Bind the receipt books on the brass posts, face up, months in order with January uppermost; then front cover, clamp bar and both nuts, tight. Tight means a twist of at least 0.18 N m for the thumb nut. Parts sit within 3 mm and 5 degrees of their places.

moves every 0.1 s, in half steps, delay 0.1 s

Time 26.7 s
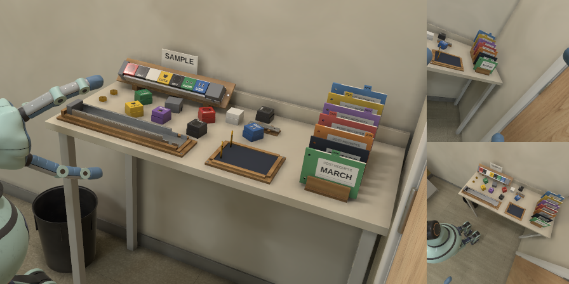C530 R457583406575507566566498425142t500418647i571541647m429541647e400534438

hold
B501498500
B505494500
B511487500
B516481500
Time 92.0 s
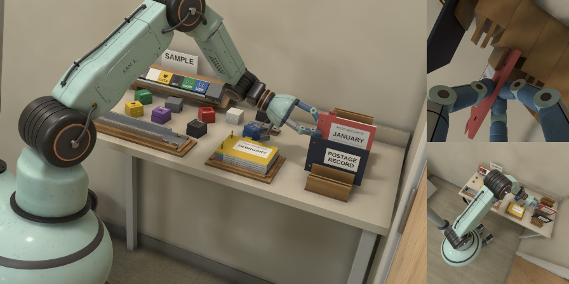C530 R582648533586531460542500591001t500489646i505505644m495504645e484566517

Rt500525484
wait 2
R486492507
R467484514
R440478528
R417476540
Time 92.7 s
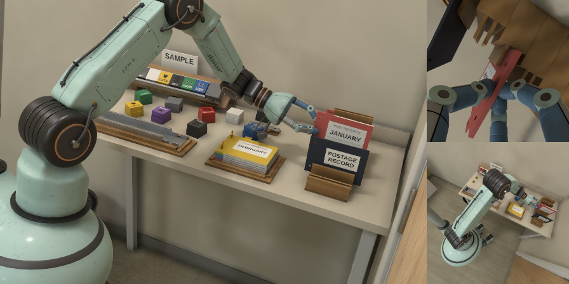C530 R579646534586531460542500591001t500489646i505505644m495504645e482564517

R403480545
R403486543
R418492531491500503500
R433496520480498509500i474483476
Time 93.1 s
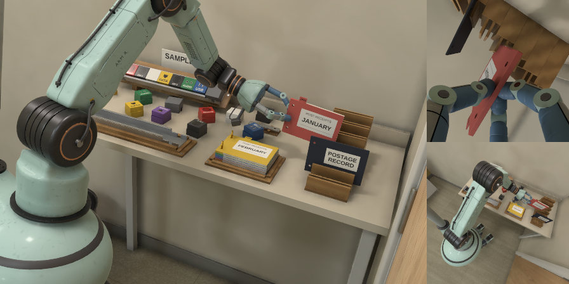C530 R559642543586531461541500591001t500489646i505504644m495504645e472559520

R441502506462496518500
R442506497449496524500
R447510489440494530500
R452510483437494533500
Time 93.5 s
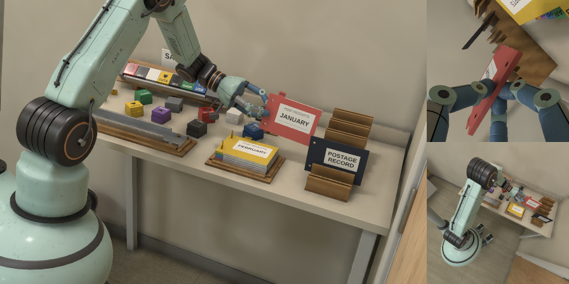C530 R545642545584531455537528589001t500489646i505505644m495504645e467558522

R457510481439494530500
R461510484442494529500
R461512484442494529500
R460512482442494529500
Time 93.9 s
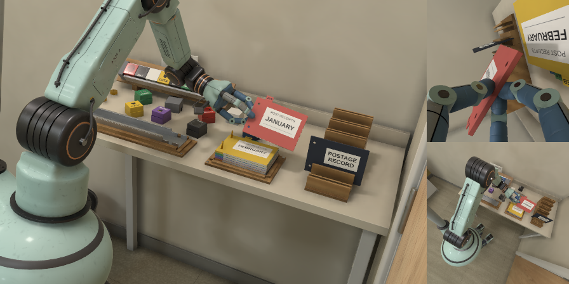C530 R535644541580527446521571567001t500489646i505505644m495504645e465560525

R460510482440494528500
R461512484442494527500
R463516485449494524500
R466522489459496521500
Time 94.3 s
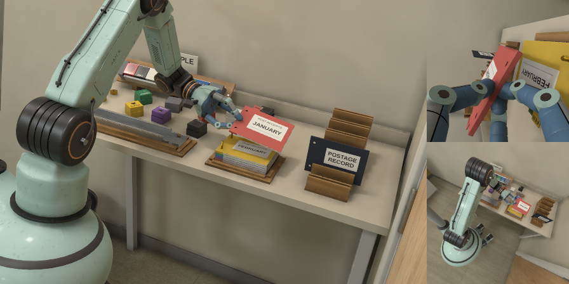C530 R527647537578519440500595530001t500489646i505505644m495504645e463563529

R473530495473498514500
R482532502487498507500
R489530504496500501500
R492522503
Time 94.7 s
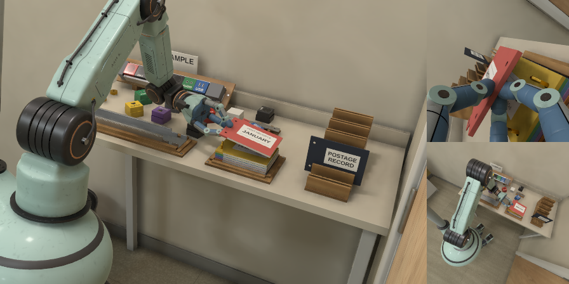C530 R521652536578514438488599508001t500489646i505505644m495504645e462568534

R496514501
R498504501500500500500
hold
R500500500
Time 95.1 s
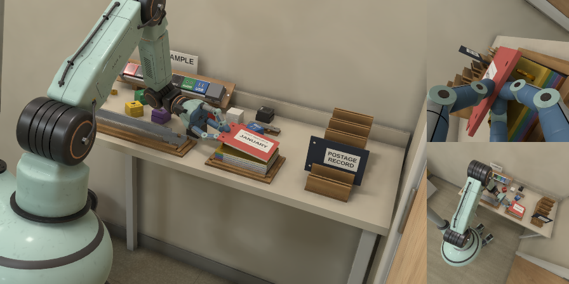C530 R519655537577514438488599508001t500489646i505505644m495504645e462570536

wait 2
R500504500496498501500
R501506502493498505500
R501506502
R500508500
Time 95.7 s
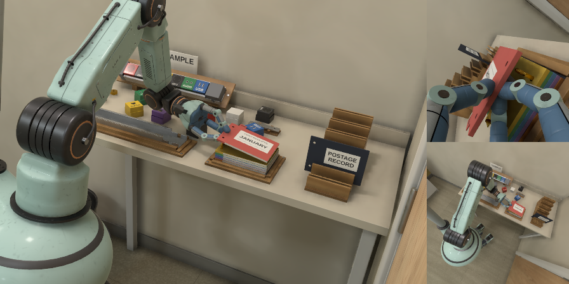C530 R520656537578514438487599505001t500489646i505505644m495504645e462571536

R500510500
R500508500501500502500
R500508500508500510500
R500508500512500517500
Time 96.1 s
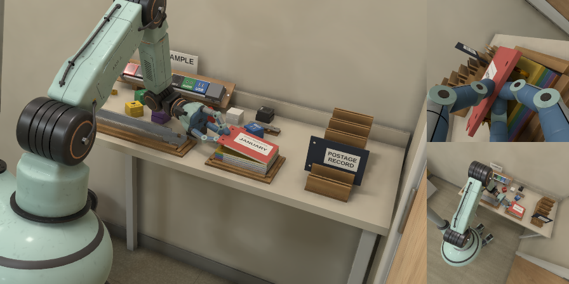C530 R520658537577514438486599505001t500489646i505505644m495504645e462572537

R500504500508500512500
R500504500504500505500m528483474
hold
hold
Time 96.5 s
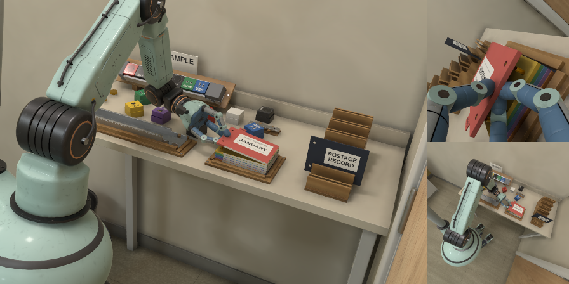C530 R519659537576524439478597511000t500488646i505504644m495504645e462569534

Rt500519488i479487483m522487482
Rt500507497i492495495m508495495
Rt500499500i501500500m499500500
Rt500497500i502501500m498502500
hold
Rt500500499
